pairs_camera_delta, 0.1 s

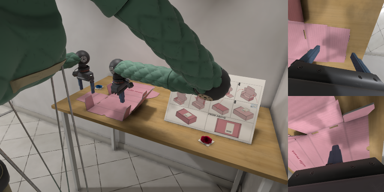R -124 25 1077, 5 82 56, -49 51 -71, 0. L -369 -41 1216, 1 91 42, -83 -23 50, 100. Base. Camera 562, 3 -90 -44

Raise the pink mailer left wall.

R: position x=-2 y=+12 z=+5 rotation rx=+0.4 ry=-2.7 rz=-2.0 | L: position x=+0 y=+0 z=+0 | base forward=+0 left=+0 turn_left=+0.0
